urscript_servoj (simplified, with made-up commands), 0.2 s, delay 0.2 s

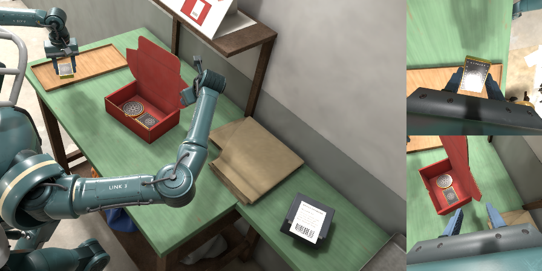R joints 105 47 -88 77 -64 72 -46, 587 -199 994, 30 54 -78, 94 -29 17, 53. L joints 118 60 -112 105 -76 89 -76, 440 304 879, 0 0 -100, -88 47 0, 49. Torso joints 240. Base. Camera -112 -774 1780, 56 41 -72, 67 -73 11
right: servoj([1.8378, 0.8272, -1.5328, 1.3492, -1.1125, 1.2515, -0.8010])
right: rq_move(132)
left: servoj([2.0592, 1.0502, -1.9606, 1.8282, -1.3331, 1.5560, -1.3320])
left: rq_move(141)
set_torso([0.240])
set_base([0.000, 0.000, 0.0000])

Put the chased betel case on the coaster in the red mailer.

right: servoj([1.8333, 0.8226, -1.5421, 1.3842, -1.1688, 1.1460, -0.7204])
left: servoj([2.0433, 0.7689, -1.9047, 1.7094, -1.2368, 1.5326, -0.9249])
left: rq_move(164)
set_base([0.000, 0.000, -0.0003])
